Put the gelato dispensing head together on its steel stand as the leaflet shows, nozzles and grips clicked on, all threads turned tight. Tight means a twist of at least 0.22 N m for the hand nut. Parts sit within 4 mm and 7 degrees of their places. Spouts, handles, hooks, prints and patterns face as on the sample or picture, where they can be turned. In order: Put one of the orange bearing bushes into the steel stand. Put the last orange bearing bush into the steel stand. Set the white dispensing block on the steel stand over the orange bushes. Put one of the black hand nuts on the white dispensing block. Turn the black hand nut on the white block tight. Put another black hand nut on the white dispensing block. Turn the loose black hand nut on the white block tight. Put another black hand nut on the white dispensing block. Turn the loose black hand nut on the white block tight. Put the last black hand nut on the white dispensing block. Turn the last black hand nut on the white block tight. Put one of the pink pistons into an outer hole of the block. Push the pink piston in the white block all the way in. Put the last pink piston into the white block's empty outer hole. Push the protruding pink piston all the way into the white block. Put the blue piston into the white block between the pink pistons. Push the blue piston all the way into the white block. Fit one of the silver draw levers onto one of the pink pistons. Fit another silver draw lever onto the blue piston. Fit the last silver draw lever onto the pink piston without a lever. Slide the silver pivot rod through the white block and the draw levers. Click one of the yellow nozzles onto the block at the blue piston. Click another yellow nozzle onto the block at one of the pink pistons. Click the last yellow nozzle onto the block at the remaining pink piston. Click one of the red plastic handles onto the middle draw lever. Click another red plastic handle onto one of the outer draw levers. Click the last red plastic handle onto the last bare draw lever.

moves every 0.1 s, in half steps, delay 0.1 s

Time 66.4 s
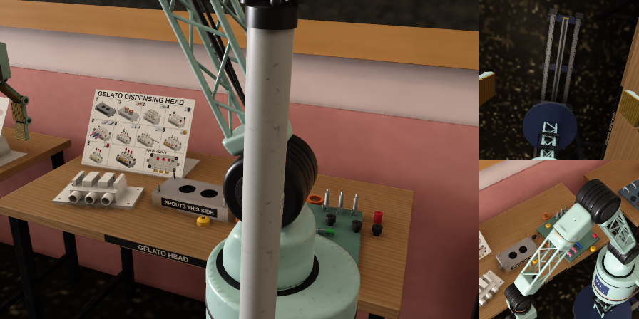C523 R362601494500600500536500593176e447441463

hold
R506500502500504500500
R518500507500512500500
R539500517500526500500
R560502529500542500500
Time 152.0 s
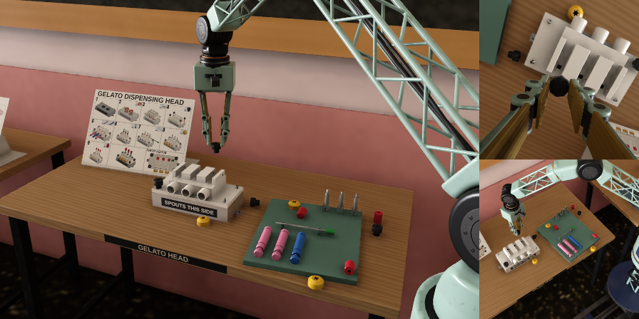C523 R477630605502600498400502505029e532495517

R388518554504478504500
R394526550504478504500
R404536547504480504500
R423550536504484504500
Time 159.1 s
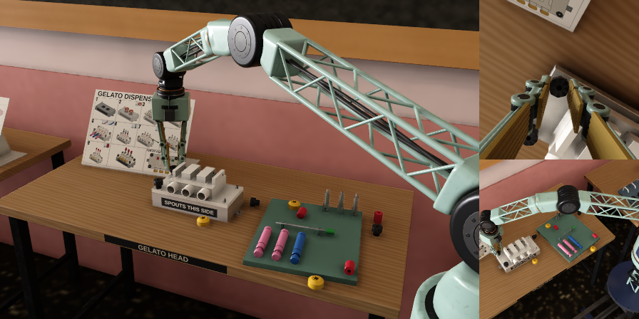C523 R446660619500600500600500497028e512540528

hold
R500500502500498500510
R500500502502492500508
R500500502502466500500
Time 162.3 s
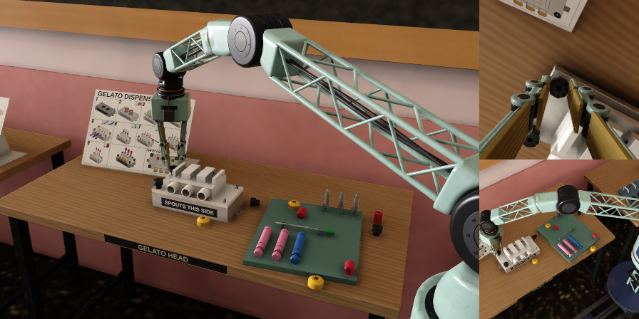C523 R446660620500600500600500497028e512540528

hold
hold
R500500502502498502510
R500500502502492502508
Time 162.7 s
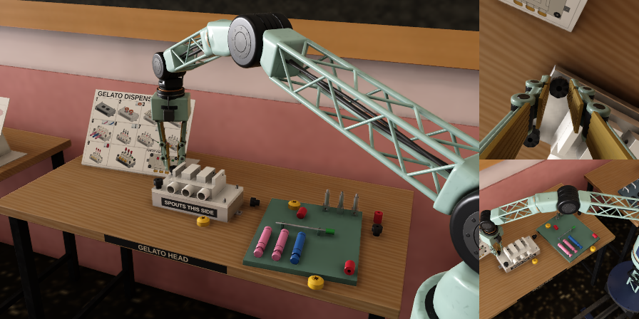C523 R446660620500600500600500498038e513540528

R500498498500468500500
R500500498500440500500
R500500500500424500500
R500498500500420500500
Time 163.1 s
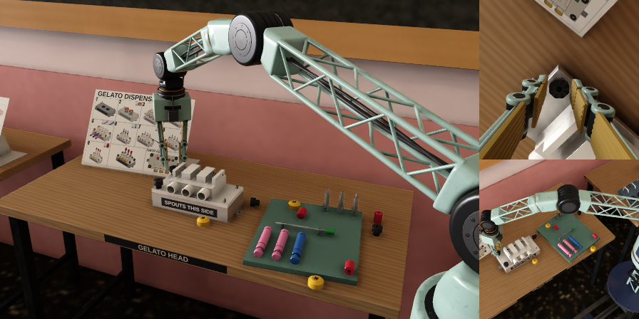C523 R446660620499600500594501535037e513539528

R500500500500420500500
R500502500500418500500
R500500500502418500500
R500502500502418500500
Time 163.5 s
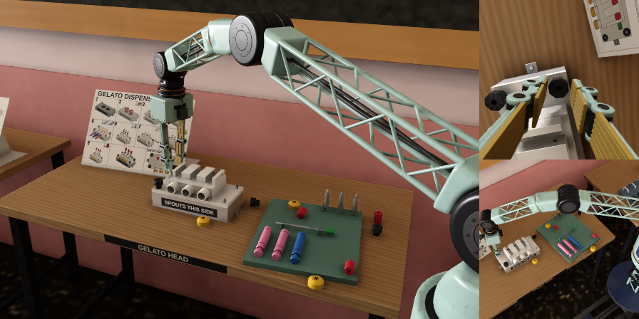C523 R446660620499600500562500579037e513539529

R500498500500418498500
R500500502500422498500
R500502500500426500500
R500500498500446500486
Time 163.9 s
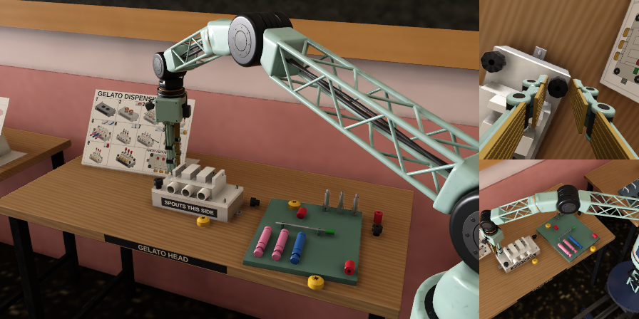C523 R446660620500600500499500600037e513540529

hold
R500500500500516500500
R500500502502548500500
R500500502500570500500
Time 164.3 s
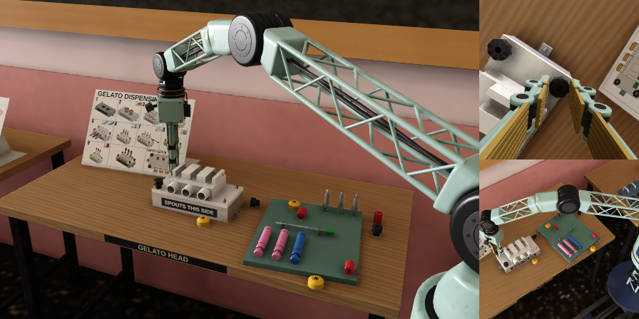C523 R446660619500600500505500600030e513539528

R500500502500580500500
R500500502500582502490
R500500502500582502500
R500500502500582500500
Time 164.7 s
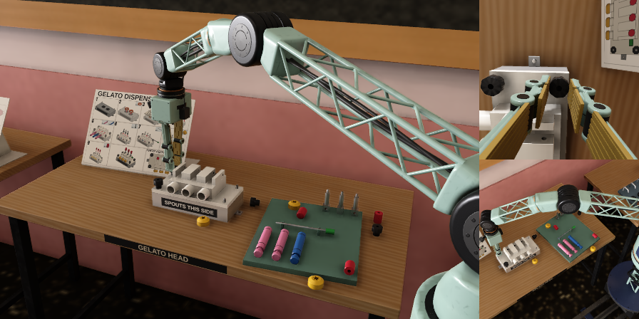C523 R446660620499600500561500579029e513539528

R500500502500582500500
R500500502500582500500
R500500502500582500500
R500500502500578500500
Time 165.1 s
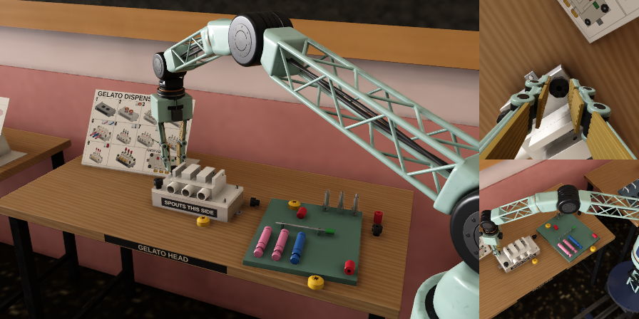C523 R446660620500600500596500529029e512540528

R500500502502570502500
R500500502502542500500
R500500502500514500500
hold
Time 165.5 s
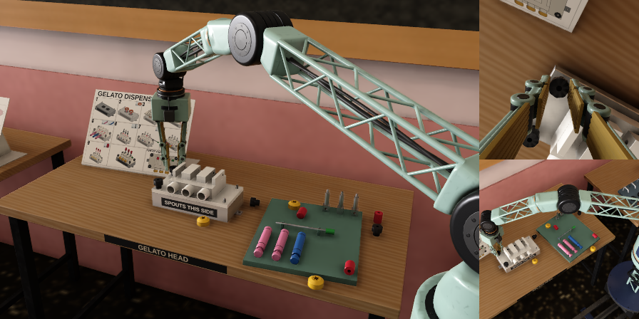C523 R446660620500600500600500497029e513540528

hold
R500500500
hold
hold
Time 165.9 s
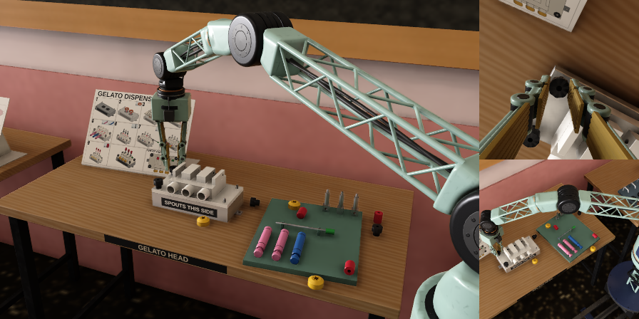C523 R446660620500600500600500497029e513540528

hold
R500500502500498500510
R500500502500492500507
R500500502500466500500
R500500500500440500500
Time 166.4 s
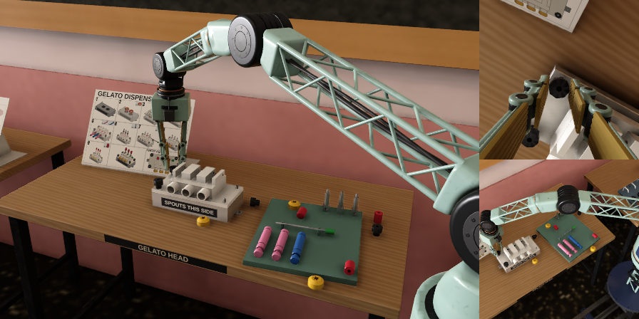C523 R446660620500600500600500499038e512540529

R500500500500426500500
R500498500500420500500
R500498500500418502500
R500500500500418502500
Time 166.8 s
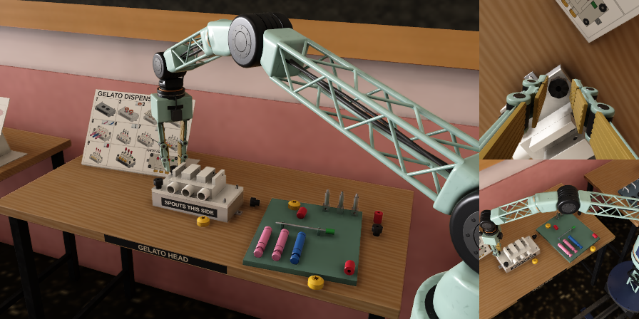C523 R446660620500600500583500556036e513540529

R500502500502418500500
R500502500502418500500
R500500500500418500500
R500498502500422500500
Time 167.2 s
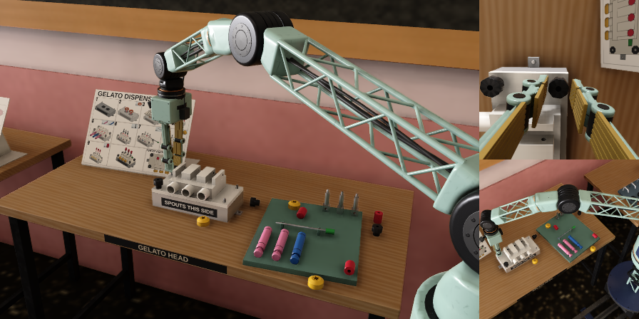C523 R446660620499600500535500594036e513539529

R500500500500426500500
R500500498500446500487
hold
R500500500500516500500
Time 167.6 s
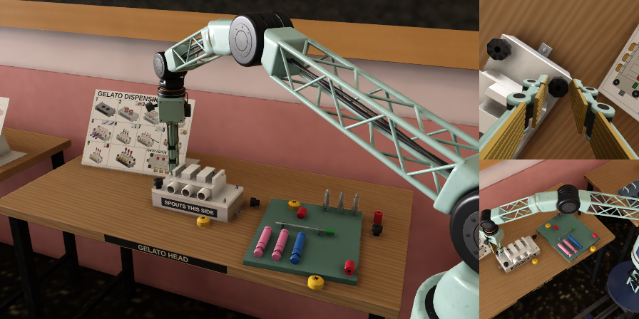C523 R446660620499600500489500599036e513540529

R500500500500548500500
R500500500500568500500
R500500500500578500500
R500500502500582500500
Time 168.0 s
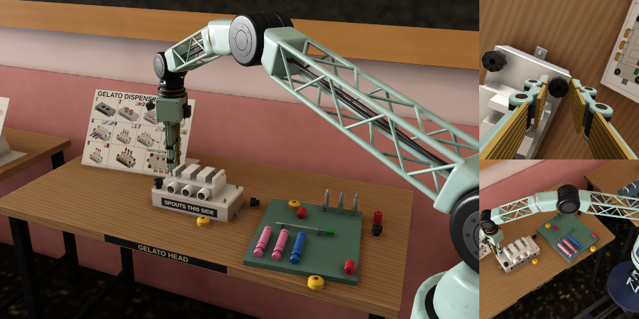C523 R446660620499600500527500596029e513539528

R500500502500582500500
R500500502500580500492
R500500502500580500500
R500500502500582500500
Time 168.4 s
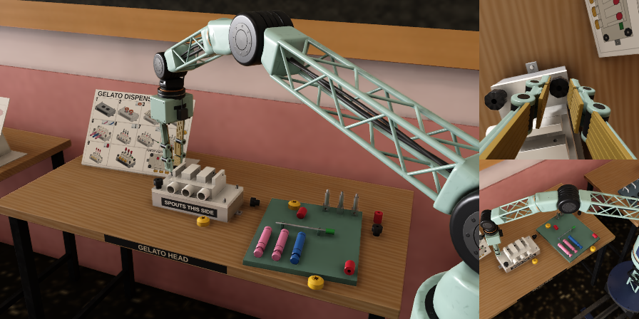C523 R446660619499600500577500563028e513539528

R500500502500582500500
R500500502500578500500
R500500502500568500500
R500500504500542500500
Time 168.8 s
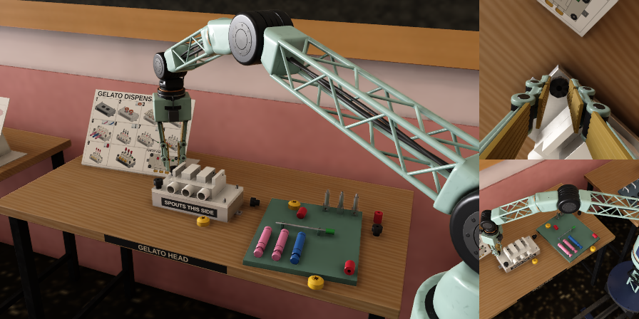C523 R446660619499600501600500509028e513539528

hold
hold
hold
R500500500500500500500
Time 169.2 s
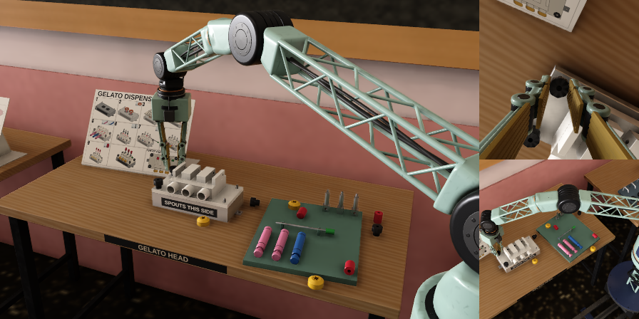C523 R446660619500600500600500496028e513539528

hold
hold
hold
R500500502498496500510
R500500502498490498508
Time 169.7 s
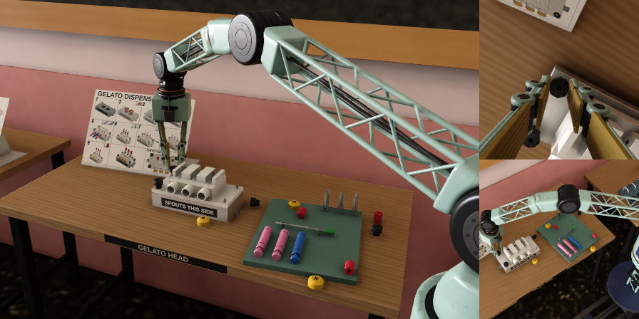C523 R446660619500600500600500496028e513539528

R500500502500466498500
R500500502500440500500
R500500500500426500500
R500500500500420500500
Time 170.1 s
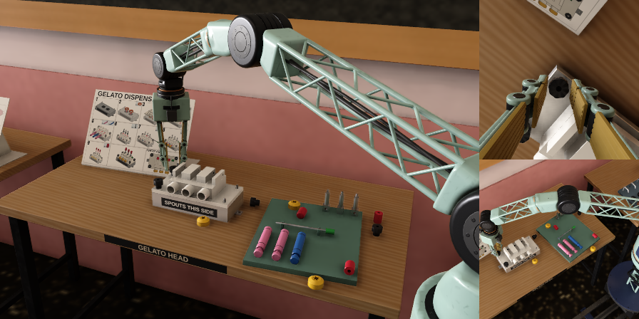C523 R446660620500600500596500528037e512540529

R498498500500418500500
R500500500500418500500
R500502500500418500500
R500500500500418500500
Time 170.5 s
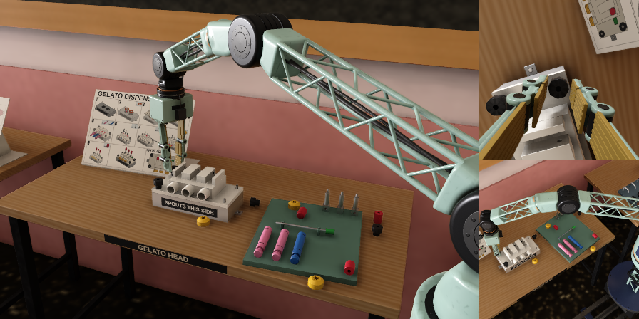C523 R446660620500600500562500579036e512540529

R500500500500418500500
R500500500500420500500
R500498500500424500500
R500500500500446500486
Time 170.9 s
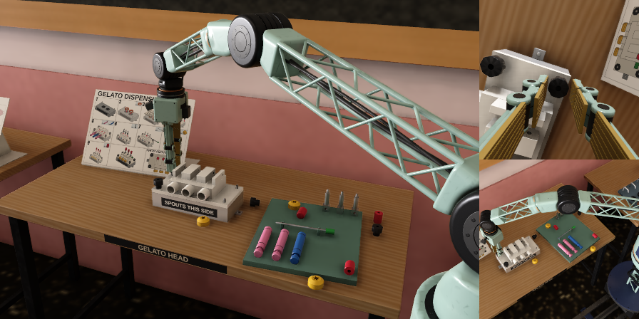C523 R446660620500600500505500600037e512540529

hold
R500500500500516500500
R500500502500550500500
R500500502500570500500
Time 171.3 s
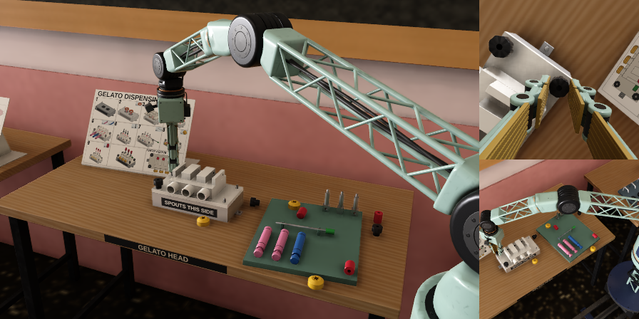C523 R446660620500600500498500600030e512540528

R500500502500580500500
R500500502500584500492
R500500502500584500500
R500500502500582500500
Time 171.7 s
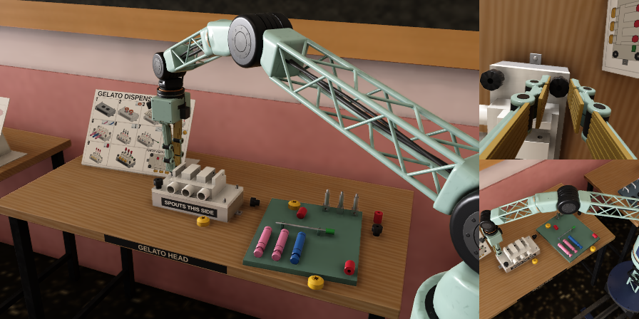C523 R446660620500600500554500584029e512540529

R500500502500582500500
R500500502500584500500
R500500502500584500500
R500500502500580500500
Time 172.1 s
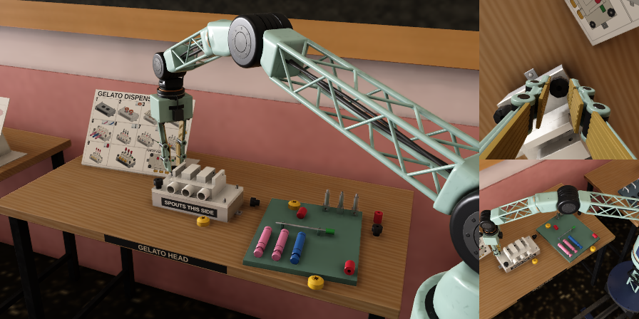C523 R446660620500600500593500537028e512540529

R500500502500570500500
R500500502500542500500
R500500502500516500500
hold
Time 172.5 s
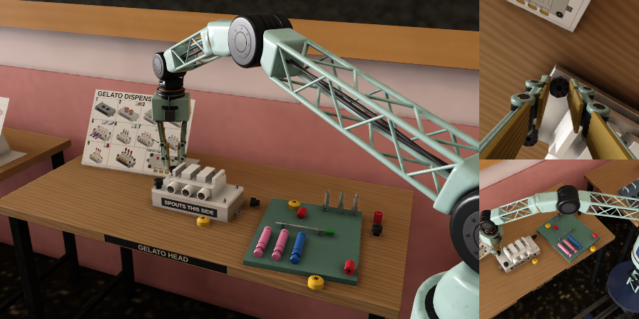C523 R446660620500600500600500498028e512540529

hold
R500500502500498500510
R500500502502492500508
R500500502502468500500
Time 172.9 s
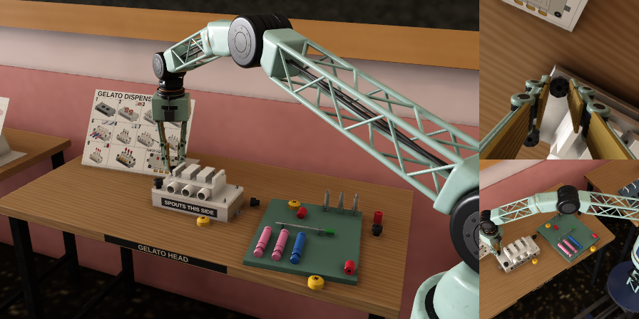C523 R446660620500600500600500498029e512541529

R500498500500442500500
R500500500500426500500
R500502500500420500500
R500500500500418500500
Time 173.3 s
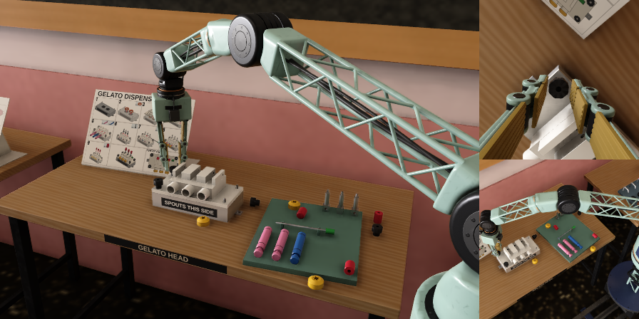C523 R446660620500600500591500542037e512540528

R500500500500420500500
R500500500500420500500
R500500500500418500500
R500502500500418498500
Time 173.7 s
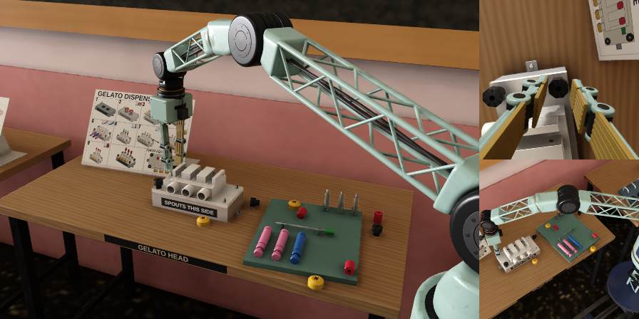C523 R446660620500600500549500587037e513540529

R500500500500422498500
R500500500500426500500
R500500500500446500486
hold
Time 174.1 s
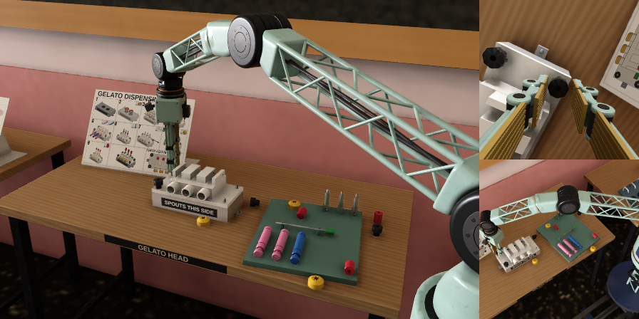C523 R446660620500600500494500600037e512540529

R498500500500516500500
R500500500500548500500
R500500502500568500500
R500500502502578500500
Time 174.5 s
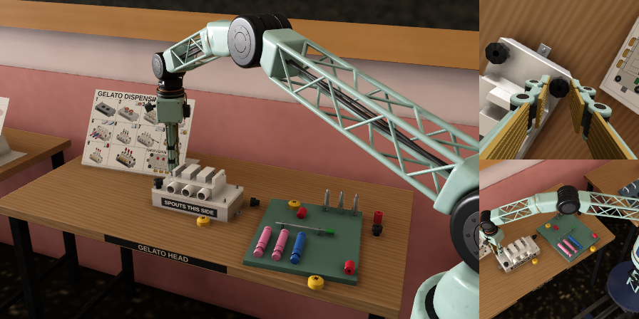C523 R446660620501600500512500599030e512541529

R500500502502582500500
R500500502500584502492
R500500502500582502500
R500500502500582500500
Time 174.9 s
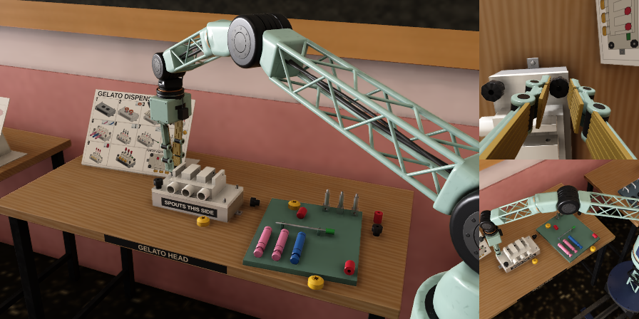C523 R446660620500600500567500574028e512540528

R500500502500582500500
R500500502502580500500
R500500502502576500500
R500500502500568500500
